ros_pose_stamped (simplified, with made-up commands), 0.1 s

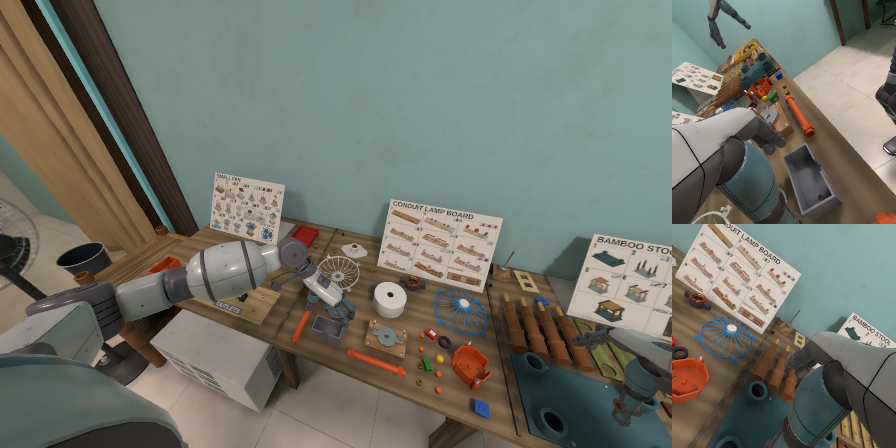R 489 -429 1021, 0 -1 -100, 100 0 0, 119, tips 21 -14 152, 30 130 154, 6 130 154. L 510 195 875, 1 0 -100, 0 100 0, 115, tips 21 10 153, 34 -126 154, 9 -126 154. Base. Camera 126 30 1551, 76 27 -60, 34 -94 0
right_pose: {position: {x: 0.4891, y: -0.4292, z: 1.0209}, orientation: {x: 0.708, y: 0.706, z: -0.001, w: 0.003}}
right_gripper: {position: 0.1190}
right_thumb: {thumb_x: 0.0213, thumb_y: -0.0136, thumb_z: 0.1519}
right_index: {index_x: 0.0299, index_y: 0.1296, index_z: 0.1536}
right_middle: {middle_x: 0.0057, middle_y: 0.1303, middle_z: 0.1545}
left_pose: {position: {x: 0.5102, y: 0.1948, z: 0.8754}, orientation: {x: 0.001, y: 1.000, z: -0.001, w: 0.005}}
left_gripper: {position: 0.1147}
left_thumb: {thumb_x: 0.0211, thumb_y: 0.0095, thumb_z: 0.1531}
left_index: {index_x: 0.0340, index_y: -0.1256, index_z: 0.1544}
left_middle: {middle_x: 0.0091, middle_y: -0.1256, middle_z: 0.1543}
base: {forward: 0.0000, left: 0.0000, turn_left: 0.000}

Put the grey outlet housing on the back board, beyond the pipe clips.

right_pose: {position: {x: 0.4894, y: -0.4294, z: 1.0205}, orientation: {x: 0.708, y: 0.706, z: -0.001, w: 0.003}}
right_thumb: {thumb_x: 0.0212, thumb_y: -0.0135, thumb_z: 0.1519}
right_index: {index_x: 0.0300, index_y: 0.1295, index_z: 0.1536}
right_middle: {middle_x: 0.0057, middle_y: 0.1302, middle_z: 0.1545}
left_pose: {position: {x: 0.4997, y: 0.1915, z: 0.8699}, orientation: {x: 0.000, y: 1.000, z: -0.001, w: 0.005}}
left_gripper: {position: 0.1145}
left_thumb: {thumb_x: 0.0212, thumb_y: 0.0096, thumb_z: 0.1527}
left_index: {index_x: 0.0339, index_y: -0.1251, index_z: 0.1544}
left_middle: {middle_x: 0.0091, middle_y: -0.1259, middle_z: 0.1542}
base: {forward: 0.0001, left: -0.0001, turn_left: 0.000}
